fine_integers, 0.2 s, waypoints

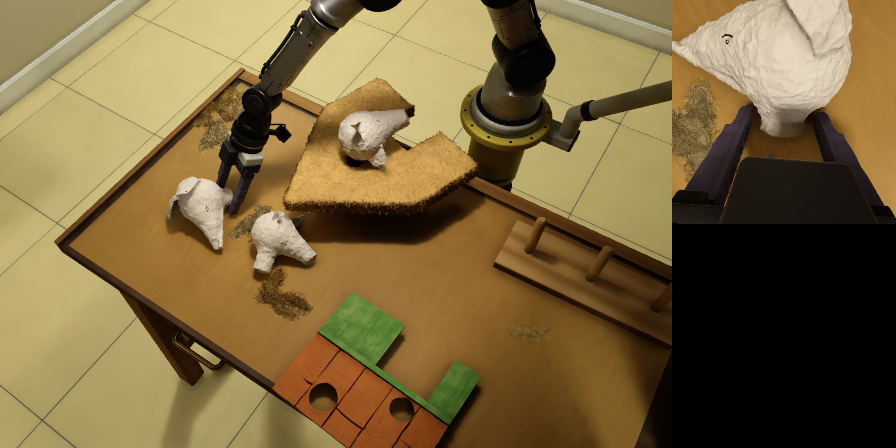R 409 -394 20, 41 -21 -89, -44 -90 1, 56. Camera 872 216 983, -45 -33 -83, -56 83 -3
40900,-39367,1994,28695,-6610,6940,5600

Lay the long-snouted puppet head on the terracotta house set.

40898,-39380,2047,28709,-6543,6956,5600
